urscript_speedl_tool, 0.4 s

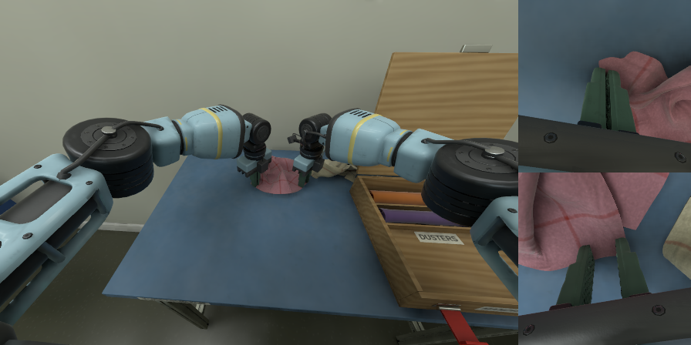R 160 436 439, 1 100 0, 67 -1 74, 23. L -14 435 433, 0 100 0, 70 0 71, 2. Base. Head 5 42. Camera 449, 0 67 74, 100 0 0

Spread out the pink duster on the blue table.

speedl(in_tool([0.000, -0.007, 0.000, 0.00, 0.01, 0.00]), a=5) # right
rq_move(238) # right
speedl(in_tool([0.000, 0.000, 0.000, 0.00, 0.00, 0.00]), a=5) # left
rq_move(242) # left
set_base([0.000, 0.000, 0.000])
set_head([0.00, 0.00])
